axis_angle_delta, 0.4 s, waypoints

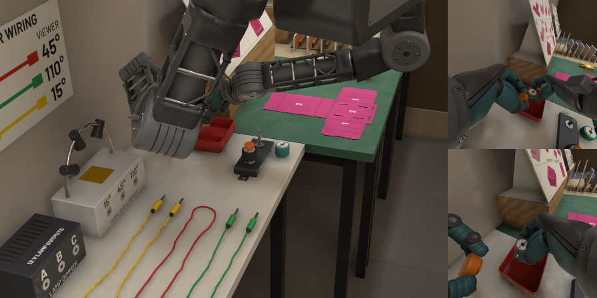R 479 -177 936, 51 31 -80, 51 -86 -1, 26, tips 16 26 124, 24 65 125, 6 68 125, -10 43 56. L 463 -94 1015, -32 -52 -79, -84 54 -1, 15, tips 14 -32 124, 23 -60 125, 6 -63 125, -10 -43 56. Base. Camera -466 964 1722, 53 -68 -52, -80 -60 -3

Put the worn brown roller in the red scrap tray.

right position: 0.2 0.2 -3.2; gripper: 1.0; thumb: 0.0 1.6 -0.4; index: -0.1 -0.7 -0.2; middle: 0.0 -1.0 -0.4; ring: 0.0 0.0 0.0
left position: 0.0 0.0 0.0; gripper: 0.0; thumb: 0.2 -1.9 -0.6; index: -0.2 1.0 -0.4; middle: 0.0 1.0 -0.4; ring: 0.0 0.0 0.0
base: 0.0 0.0 0.0
